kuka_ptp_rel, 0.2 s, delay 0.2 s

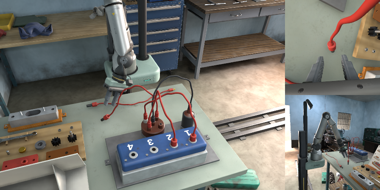R joints 51 12 43 143 -79 32 39, 391 -157 95, 25 -45 -86, 31 -80 51, 36. Torso joints 527. Base. Camera 1272 -255 819, -76 23 -61, 29 96 -1

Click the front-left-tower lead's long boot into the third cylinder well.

PTP_REL {A1 -1.04, A2 4.05, A3 -1.77, A4 -1.42, A5 -4.49, A6 1.41, A7 3.18}
